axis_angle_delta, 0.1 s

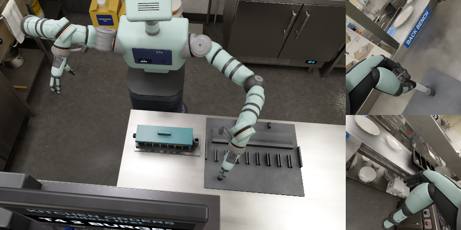R 397 -299 363, 0 0 -100, 92 -39 0, 81, tips 13 -10 103, 18 89 104, 3 90 105. L 624 346 133, 0 0 -100, -95 31 0, 8, tips 13 -30 104, 20 -50 105, 6 -50 105. Base. Camera 1023 158 1249, -50 -3 -87, -7 100 0

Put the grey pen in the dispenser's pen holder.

right position: 0.0 0.0 0.0; rotation: 0.97 -0.25 0.00 0.1
left position: -0.1 -0.1 3.7; gripper: 0.0; thumb: 0.1 -1.0 -0.3; index: -0.1 0.5 -0.2; middle: 0.0 0.6 -0.3
base: 0.0 0.0 0.0
